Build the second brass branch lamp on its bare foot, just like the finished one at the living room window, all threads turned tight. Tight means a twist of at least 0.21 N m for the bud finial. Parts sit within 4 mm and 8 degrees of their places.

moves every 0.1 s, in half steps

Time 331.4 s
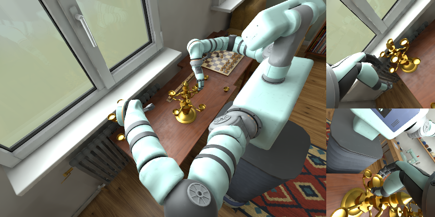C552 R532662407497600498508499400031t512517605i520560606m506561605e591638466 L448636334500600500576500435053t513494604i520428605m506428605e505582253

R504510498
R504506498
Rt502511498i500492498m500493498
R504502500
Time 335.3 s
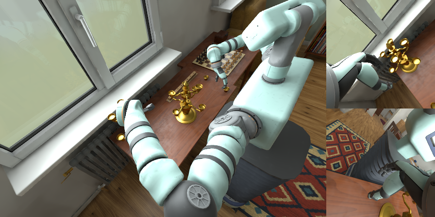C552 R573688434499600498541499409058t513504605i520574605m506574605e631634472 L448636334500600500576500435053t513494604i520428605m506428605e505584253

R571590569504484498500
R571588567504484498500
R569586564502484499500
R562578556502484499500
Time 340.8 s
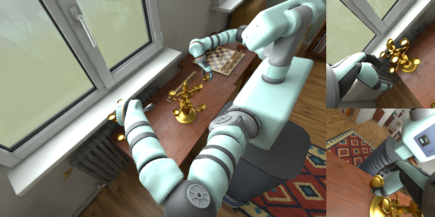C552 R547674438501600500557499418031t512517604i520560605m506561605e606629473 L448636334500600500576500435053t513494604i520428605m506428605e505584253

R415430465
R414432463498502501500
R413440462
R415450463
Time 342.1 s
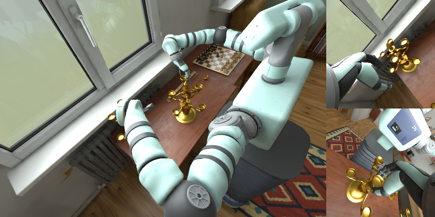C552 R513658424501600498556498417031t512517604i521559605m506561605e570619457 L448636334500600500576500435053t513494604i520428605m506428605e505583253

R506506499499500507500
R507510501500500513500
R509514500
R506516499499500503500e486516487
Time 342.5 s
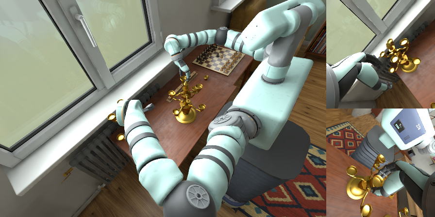C552 R513660424495600498556501417030t512517604i521559605m506561605e572621459 L448636334500600500576500435053t513494604i520428605m506428605e505583253

R505516497
R505512497t502510498m499492498
R506508499
R506504499
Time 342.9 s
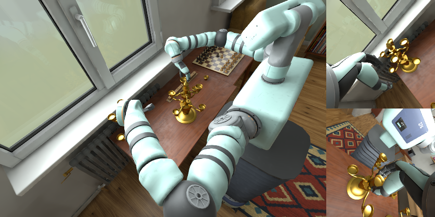C552 R513663424495600498556501417028t514518604i520558605m505560605e572624459 L448636334500600500576500435053t513494604i520428605m506428605e505583253

hold
hold
Rt499510498
hold
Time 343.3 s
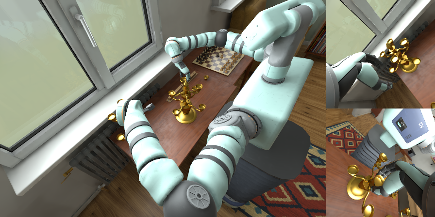C552 R513663425495600498556501417028t514518604i520558605m505560605e572624459 L448636334500600500576500435053t513494604i520428605m506428605e505583253

hold
Rt499505499i500498500m500497499
Rt501500500i500500501m500499500
Rt500499500i500501500m500501500
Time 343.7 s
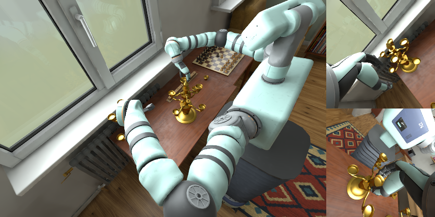C552 R513663424495600498556501417030t514517604i521558606m505561605e572624459 L448636334500600500576500435053t513494604i520428605m506428605e505583253

Rt500498500i500502500m500501500
Rt500498500i500503500m500502500
Rt500497500i500503500m500503500
Rt500492500i500510500m500508500
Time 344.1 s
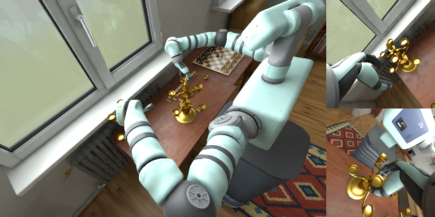C552 R513663425495600498556501417036t514514604i521562605m505564605e572624459 L448636334500600500576500435053t513494604i520428605m506428605e505583253

Rt499491500i500511500m500509500
Rt499494500
Rt499497500m501503500
hold
Ri499501500
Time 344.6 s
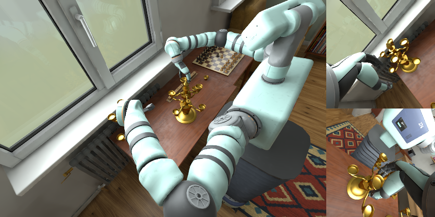C552 R513663425495600498556501417052t513507604i521572605m505572605e572624459 L448636334500600500576500435053t513494604i520428605m506428605e505583253

R505492497
R506480499
R508474498
R508474498
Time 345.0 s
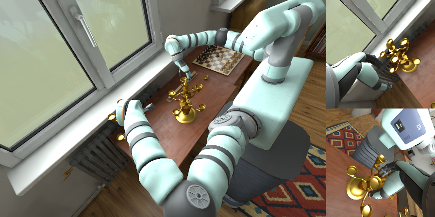C552 R513659424495600498556501417053t513506604i520572605m506572605e572622459 L448636334500600500576500435053t513494604i520428605m506428605e505583253

R506482499
R506492499
hold
hold
hold
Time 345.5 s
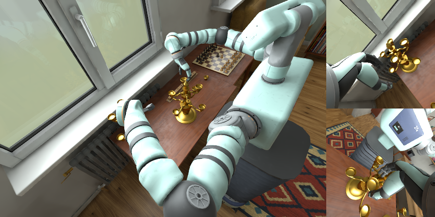C552 R513657425495600498556501417053t513506604i520572605m506572605e572620459 L448636334500600500576500435053t513494604i520428605m506428605e505583253

hold
R524494508500510500500t500498500i500502500m500503500
R544490520500520500500
R565502539500530500500
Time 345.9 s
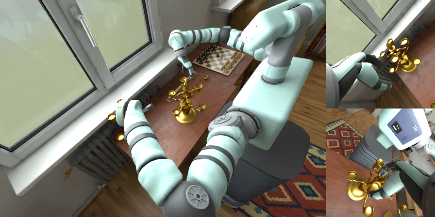C552 R519656428494600499547502412056t513505604i520574605m506574605e578622463 L448637334500600500576500435053t513494604i520428605m506428605e505583253

R579520558499538498500
R580538571499540498500t500499500
R573554577499538498500
R564566577498536496500e574540513
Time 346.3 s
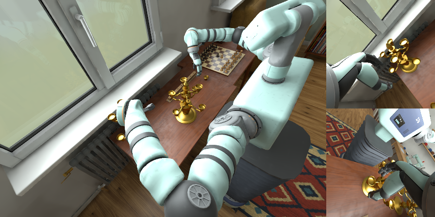C552 R535665444495600500519501402057t513504604i520574605m506574605e601630472 L448636334500600500576500435053t513494604i520428605m506428605e505583253

R558572578498534496500e564538505
R555574577501532497500e556532500
R553576576502534499500
R550578575499534498500
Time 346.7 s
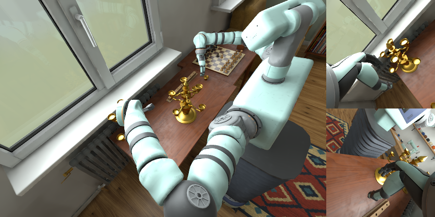C552 R546682461497600500493500400057t513504604i520574605m506574605e618637472 L448636334500600500576500435053t513494604i520428605m506428605e505583253

R550582575499536498500
R547582575502538499500
R545582574502540499500
R542582573499540498500
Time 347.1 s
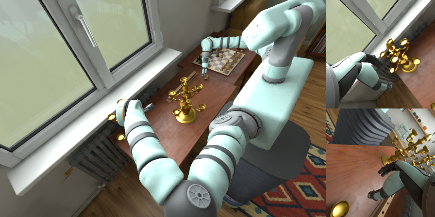C552 R556700477498600500464499407057t513504604i520574605m506574605e629643470 L448636334500600500576500435053t513494604i520428605m506428605e505584253

R540578569499540498500
R535568559502538499500
R529554548503534501500
R519538533502526499500
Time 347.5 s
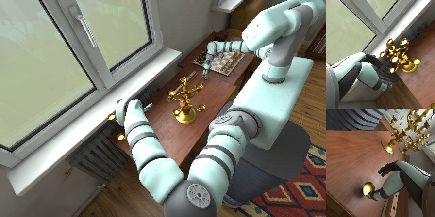C552 R563714490500600500440500420057t513504604i520574605m506574605e631649467 L448636334500600500576500435053t513494604i520428605m506428605e505584253

R513524520500516500500
R506512508501508502500
R503504501
hold
hold
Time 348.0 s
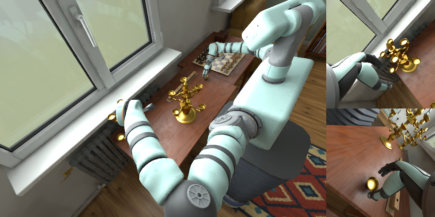C552 R563716492499600500436500423057t513504604i520574605m506574605e631651466 L448636334500600500576500435053t513494604i520428605m506428605e505584253

R504500498
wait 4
R503500496
R503500496500502500500
hold
R504500498500500500500
hold
hold
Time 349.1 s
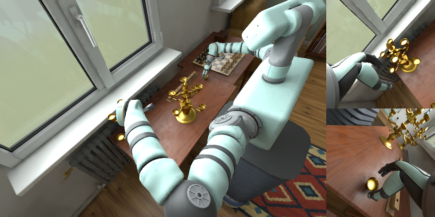C552 R563716492500600500436500423057t513504604i520574605m506574605e631651466 L448636334500600500576500435053t513494604i520428605m506428605e505584253

R501514497t500502500m500499500
R501528497500498500500t500507500i500497500m500497499
R501532497t500502500i501500500m500499500
R503526496t500505500i500497500m500497500
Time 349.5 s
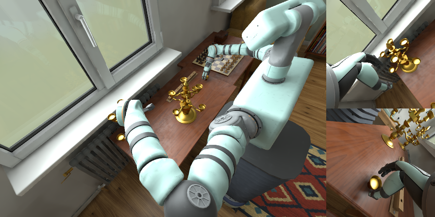C552 R563721492500600500437500423052t513508604i520573605m506573605e629653466 L448636334500600500576500435053t513494604i520428605m506428605e505584253

R504514498t500499500i500499500m500499500
hold
hold
Rt500503500i500498500m500497500
Rt500505500i500495500m500495500
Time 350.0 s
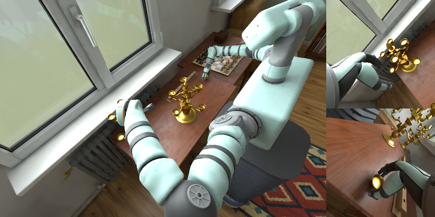C552 R563723492500600500437500423050t513508604i520571605m506571605e628654465 L448636334500600500576500435053t513494604i520428605m506428605e505584253

hold
Rt500504500i500495500m500495500
Rt500504500i500495500m500495500
Rt500504500i500495500m500495500
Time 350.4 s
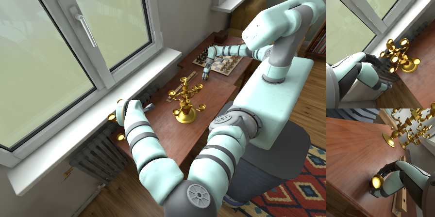C552 R563723492500600500437500423039t513514604i520565605m506565605e628654465 L448636334500600500576500435053t513494604i520428605m506428605e505584253

Rt500504500i500495500m500495500
Rt500504500i500495500m500495500
Rt499499500i500494500m500498500
Rt500503499i500498499
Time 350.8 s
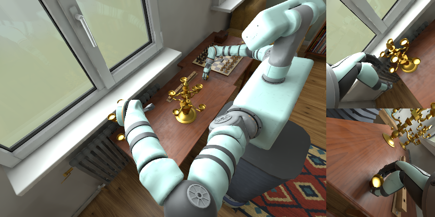C552 R563723492500600500437500423033t513515605i520560606m506560605e628654465 L448636334500600500576500435053t513494604i520428605m506428605e505584253

Rt500508499i500498499m500498499
Rt501511498m500497499
Rt501508499
Rt501508499i499496500m500496499
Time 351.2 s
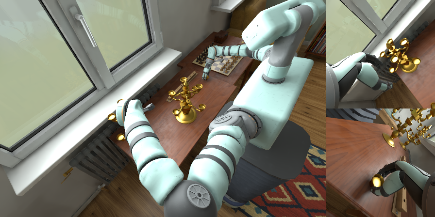C552 R563723492500600500437500423031t513517604i520561605m506561605e628654465 L448636334500600500576500435053t513494604i520428605m506428605e505584253

R504496498m500495499
R504482498i499495499
R504468498
R504466498
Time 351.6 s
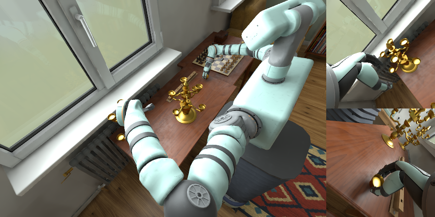C552 R563719492500600500436500423031t513517604i520560605m506560605e630652466 L448636334500600500576500435053t513494604i520428605m506428605e505584253

R504470498t500509498
R504482498t500511498
Ri499495499m500495498
Rt501511498
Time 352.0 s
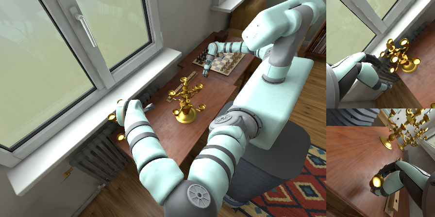C552 R563715492500600500436500423030t513517604i520560605m506560605e631650467 L448636334500600500576500435053t513494604i520428605m506428605e505584253

hold
R503498496
R491488487
R474474475
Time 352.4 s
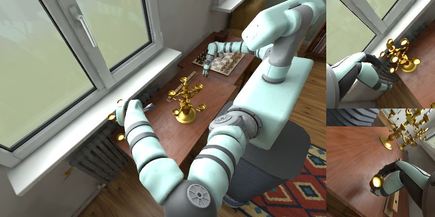C552 R562714491500600500437500423030t513517604i520560605m506560605e631650467 L448636334500600500576500435053t513494604i520428605m506428605e505584253

R455458460
R439446448e460502505
R430438442
R426432439500500500500
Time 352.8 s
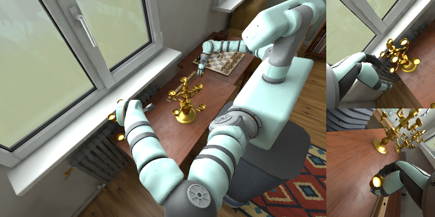C552 R548703480500600500437500423030t513517604i520560605m506560605e628649468 L448636334500600500576500435053t513494604i520428605m506428605e505584253

R426430439
R425430437
R427430436
R428432438
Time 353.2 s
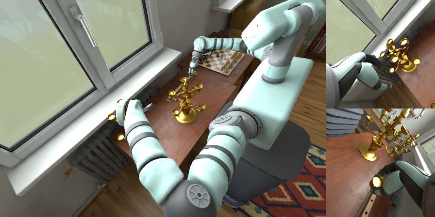C552 R531688467501600501437501423030t513517604i520560605m506560605e616646469 L448636334500600500576500435053t513494604i520428605m506428605e505584253

R429432437
R430430435499502498500
R430432430
R431434427
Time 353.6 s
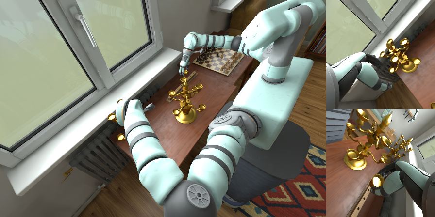C552 R514673453502600501436502423030t513517604i520560605m506560605e600641469 L448636334500600500576500435053t513494604i520428605m506428605e505584253

R436438423e402480472
R440440418e406480465
R445446411
R452456403500500500500
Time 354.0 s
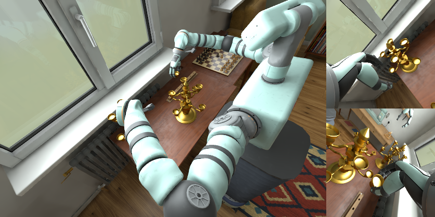C552 R500660435502600501436502423030t513517604i520560605m506560605e583636464 L448636334500600500576500435053t513494604i520428605m506428605e505583253

R467470396
R481484393500500500500
R496498405
R507508422
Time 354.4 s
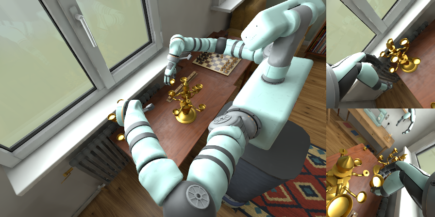C552 R494657413504600501436503423030t513517604i520560605m506560605e572635456 L448636334500600500576500435053t513494604i520428605m506428605e505583253

R511510447498500501500
R512508467
R510506484
hold
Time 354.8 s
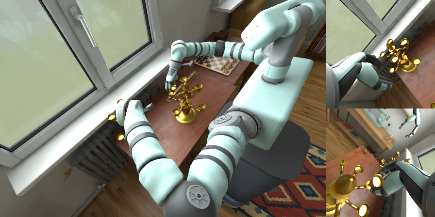C552 R495658404503600501436503423030t513517604i520560605m506560605e570637454 L448636334500600500576500435053t513494604i520428605m506428605e505583253

R504500498
hold
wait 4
R505498502
hold
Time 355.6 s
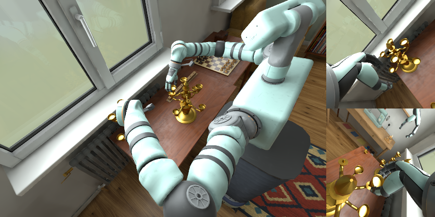C552 R495658404503600501436503423030t513517604i520560605m506560605e570637454 L448636334500600500576500435053t513494604i520428605m506428605e505583253

hold
hold
R507510501501500502500
R509518500502500504500
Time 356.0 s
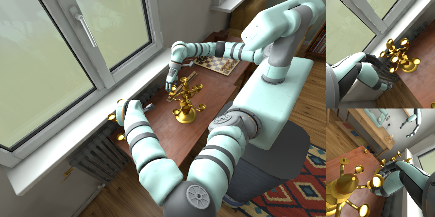C552 R495660405503600501436503423030t513517604i520560605m506560605e571638454 L448636334500600500576500435053t513494604i520428605m506428605e505583253

R507520501
R504518500
R504510500
R504502500
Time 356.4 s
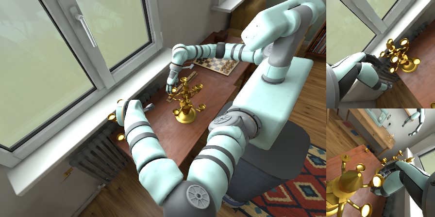C552 R496663405502600502436502423030t513518604i520560605m506560605e572640455 L448636334500600500576500435053t513494604i520428605m506428605e505583253

hold
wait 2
Rt500505499i500498499m500497499
Rt500499500i500499500m500499500
Ri500501500m500501500
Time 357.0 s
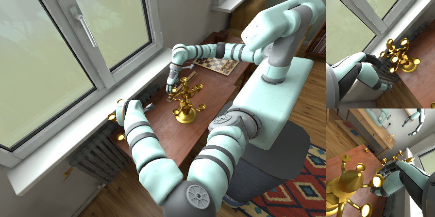C552 R496663405502600502436502423032t513516604i520560605m506560605e572640455 L448636334500600500576500435053t513494604i520428605m506428605e505583253

Rt500499500i500502500m500502500
Rt500498500i500503500m500503500
Rt500497500i500503500m500503500
Rt500492500i500509500m500508500
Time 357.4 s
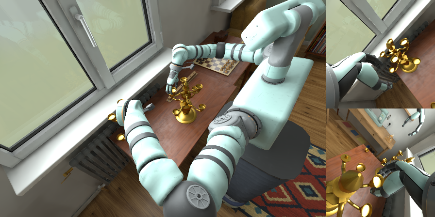C552 R496663405502600502436502423038t513514604i520564605m506564605e572640455 L448636334500600500576500435053t513494604i520428605m506428605e505583253

Rt500492500i500509500m500508500
hold
Rm500503500
hold
hold
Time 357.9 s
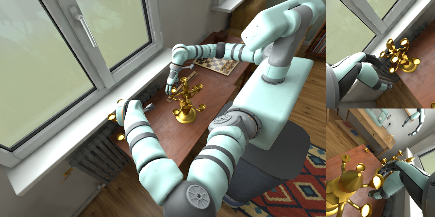C552 R496663405502600502436502423052t513507604i520572605m506572605e572640455 L448636334500600500576500435053t513494604i520428605m506428605e505583253

R504492500
R504478500
R504472498
R505474497
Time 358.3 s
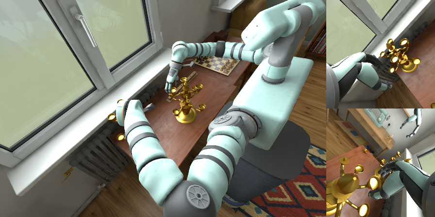C552 R495659405502600502436502423053t513507604i520572605m506572605e571638455 L448636334500600500576500435053t513494604i520428605m506428605e505583253

R506482499
R504490500
hold
hold
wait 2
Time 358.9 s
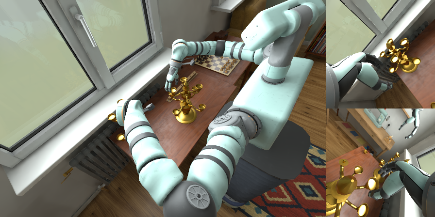C552 R496657404502600502436502423053t513507604i520572605m506572605e571637455 L448636334500600500576500435053t513494604i520428605m506428605e505583253

R514488518 L503522501t500502500i500498500m500497500
R525478539 L499550503
R539472568 L496582502t500502500
R553474590 L498608501
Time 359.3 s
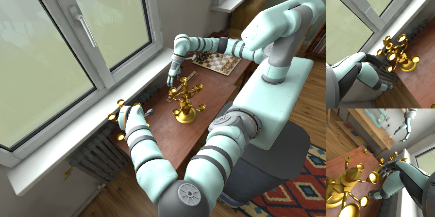C552 R500653413502600502436502423053t513507604i520572605m506572605e577634460 L447647334500600500576500435057t513495604i520426605m506426605e501586254

R561484601e557496536 L503620496501498502500
R566500606499502498500 L507626492
R569516604 L515628486
R569530604 L525626478
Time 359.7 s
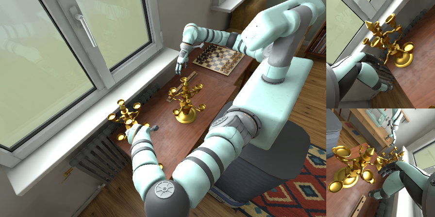C552 R513653435502600501435502424053t513507604i520572605m506572605e594635469 L447674333500600500576500435057t513496604i520426605m506425605e493595256

R570542601500500500500 L536622470498498501500
R570548597 L547616465
R573554593 L558608459
R573560589 L564598454
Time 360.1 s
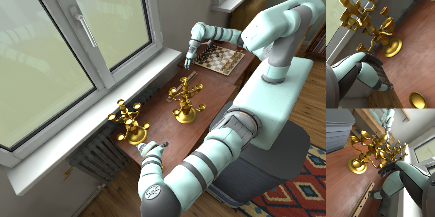C552 R528663457501600501435501424053t513507604i520572605m506572605e613637472 L456700326501600500577499436057t513496604i520426605m506425605e489606256

R573564584 L562582455
R573566581500502500500 L554564461
R574568579 L542542472
R573568572 L530526480
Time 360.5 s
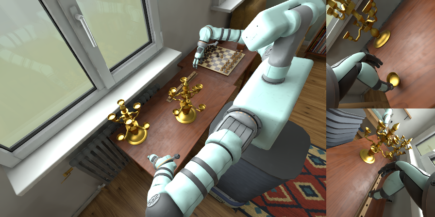C552 R543677475501600500435501424053t513507604i520572605m506572605e628639471 L467714318500600500577500436057t513496604i520426605m506425605e490615253

R565558561 L517512489
R556548548 L506504495
R542534533500500500500
R528522519
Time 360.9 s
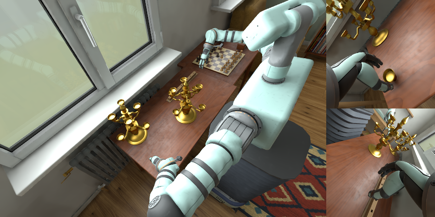C552 R555688486501600500435500424053t513507604i520572605m506572605e634640470 L469716317500600500577500436057t513496604i520426605m506425605e490616252

R518512509
hold
L505500497501500502500
hold
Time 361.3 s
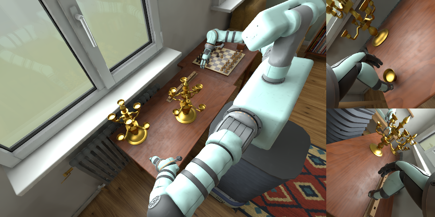C552 R557689487501600500435501424053t513507604i520572605m506572605e635640470 L469716317500600500577500436057t513496604i520426605m506425605e491616252

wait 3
R504500498
hold
hold
L501512497499498498500t500497500i500502500m500503500
L501526497t500495500m500502500
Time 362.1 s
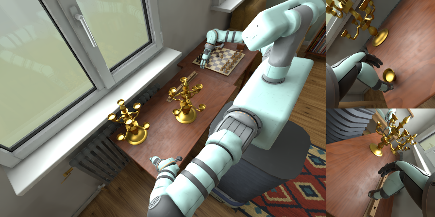C552 R557689487501600500435501424053t513507604i520572605m506572605e635640470 L469717317500600500577500436056t513495604i520426605m506426605e490617252

L503528496t500498500
L503524496m500501500
R504500498 L504514498
hold
